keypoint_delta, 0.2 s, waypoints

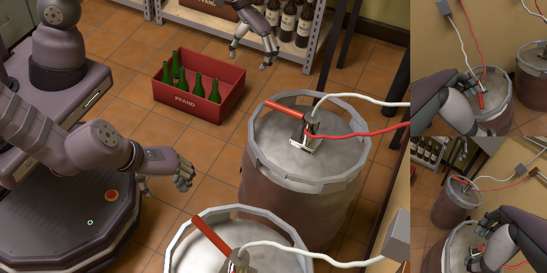R -90 881 596, 8 100 -4, 89 -6 45, 50, tips 15 9 140, 21 74 140, 4 75 140, -13 75 136, -27 78 121. L 126 910 1056, -14 95 -26, -88 0 48, 80, tips 15 6 140, 21 -90 141, 4 -90 141, -13 -90 136, -27 -93 121. Camera 1636, 0 77 64, 100 0 0

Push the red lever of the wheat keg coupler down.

done
